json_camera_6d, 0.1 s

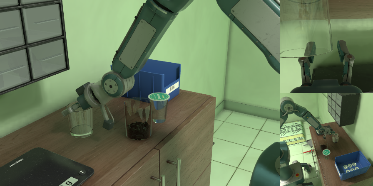R -206 50 950, -74 39 54, -43 35 -83, 37. Camera 489, -2 -93 -38
{"arm": {"position": [-0.206, 0.050, 0.950], "rotation": [0.518, 0.851, 0.089, -0.428, 0.347, -0.835], "gripper": 0.037}}

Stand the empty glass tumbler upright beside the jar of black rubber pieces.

{"arm": {"position": [-0.214, 0.056, 0.957], "rotation": [0.518, 0.851, 0.089, -0.428, 0.347, -0.834], "gripper": 0.037}}
